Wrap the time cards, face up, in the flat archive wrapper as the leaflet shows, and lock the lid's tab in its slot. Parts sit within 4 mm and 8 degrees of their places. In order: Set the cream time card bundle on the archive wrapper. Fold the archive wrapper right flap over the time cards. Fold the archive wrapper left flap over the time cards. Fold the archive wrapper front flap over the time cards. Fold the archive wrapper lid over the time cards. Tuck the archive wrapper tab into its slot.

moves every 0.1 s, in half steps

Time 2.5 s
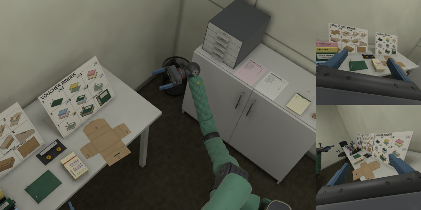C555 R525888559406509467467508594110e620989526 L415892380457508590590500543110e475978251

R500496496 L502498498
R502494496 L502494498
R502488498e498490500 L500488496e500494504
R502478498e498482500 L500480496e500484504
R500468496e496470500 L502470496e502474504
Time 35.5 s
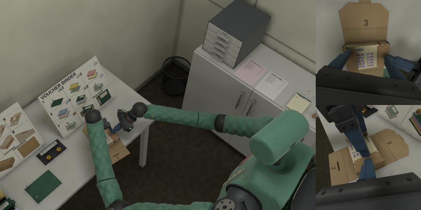C555 R466951512431566471461500592000e628940525 L451948507514598512590483539096e485911381

L499506524492464497500
L498510520487466505500
L498514518483470512500
L499516510484482518500
L502516504486494519500
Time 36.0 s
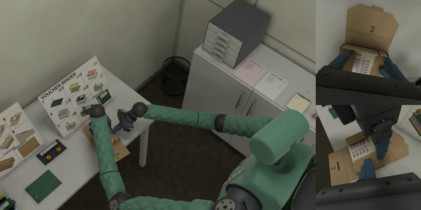C555 R466951512431566471461500592000e628940525 L451952512503600503579496561095e488910390

L502512498
L502506498498500504500
L502504498
hold
hold
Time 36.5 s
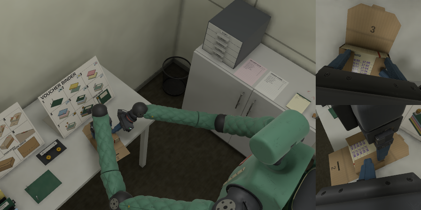C555 R466951512431566471461500592000e628940525 L451953512500600500579500561095e488910391

hold
R509482491
R519466476502496496500
R536468446503488494500
R554488418505480494500
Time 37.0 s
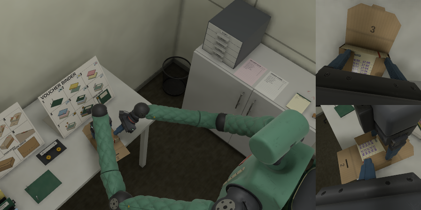C555 R471947505434569469457500590000e629940526 L451953512500600500579499561095e488910391

R563510405508478497500e527516491
R565522407512478501500e534522486
R563540411515480508500
R557546422521484512500
R550544435519488512500
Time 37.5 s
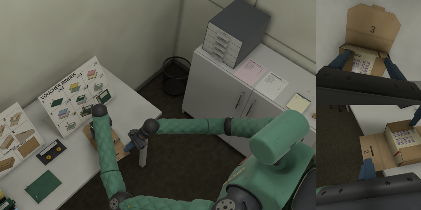C555 R486956482436570468443485581000e641945523 L451953512500600500579499561095e488910391

R536532452515490510500
R519518474
hold
hold
hold
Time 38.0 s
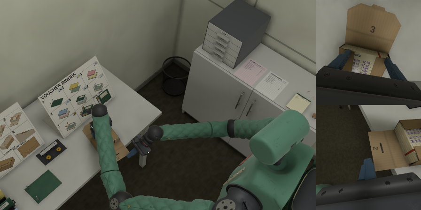C555 R490959478435569469441479578000e646948521 L451953512500600500579499561095e488910391

hold
R500508498
R496518498
R496518500
R496508502
R497502506
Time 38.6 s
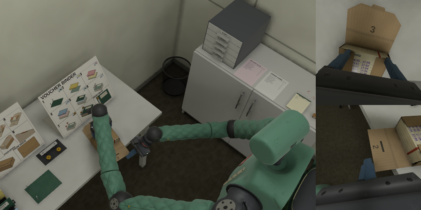C555 R489963478435569469441479578000e646948521 L451953512500600500579499561095e488910391

R495498507
hold
hold
hold
R500494500
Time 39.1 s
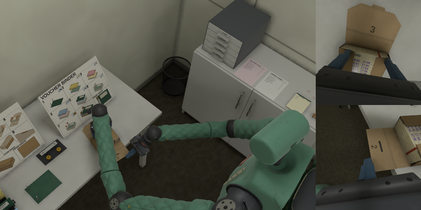C555 R488963479435569469441480578000e645948521 L451953512500600500579499561095e488910391

R500488502
R500484502
R500480502
R498474502
R498470504
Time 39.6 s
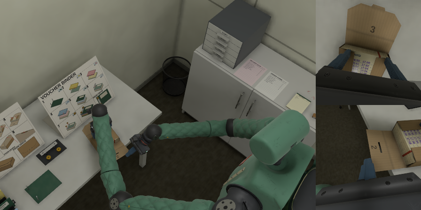C555 R488958479435569469441480578000e644947522 L451953512500600500579499561095e488910391

R495466506
R493464509
R491462511
R490462513
R488466515e477490503
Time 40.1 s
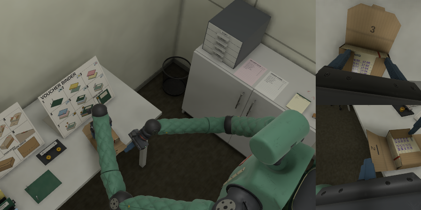C555 R486949482435569469441480578000e641944525 L451953512500600500579499561095e488910391

R488472513
R493482509
hold
hold
hold
R493484509
